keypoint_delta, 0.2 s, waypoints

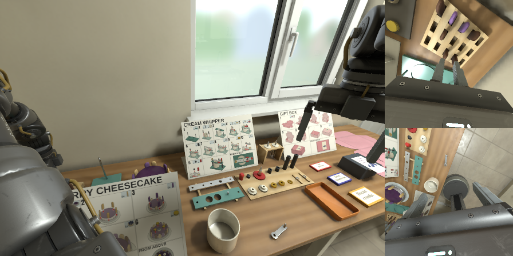R 306 189 275, 0 100 0, 77 0 -64, 110. L -561 492 454, 0 100 -1, -47 1 89, 22. Base. Camera 1357, 0 47 88, 100 0 0

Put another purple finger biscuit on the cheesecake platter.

R500500500 L459502491508500503493501497 B500500500
